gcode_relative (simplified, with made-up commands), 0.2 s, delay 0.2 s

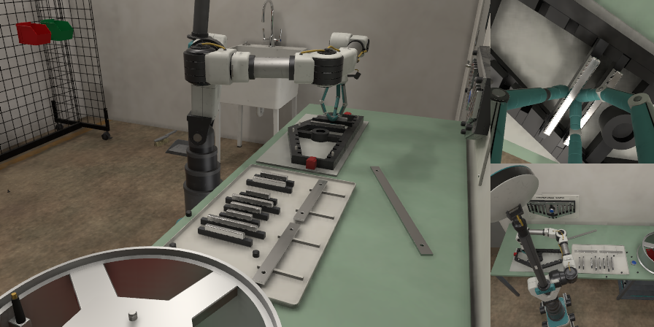R 512 128 62, -1 0 -100, -29 -96 0, 6, tips 0 -11 197, 3 7 196, -4 7 196. Base. Camera 349 -1563 611, -10 91 -41, 99 11 0

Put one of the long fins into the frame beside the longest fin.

G91 G1 X0.0 Y0.1 Z-4.9 A0.0 B0.0 C0.0 S38.8
M100 (thumb) 0.0 -7.9 5.0
M100 (index) 8.0 6.0 7.0
M100 (middle) -8.1 6.0 7.0
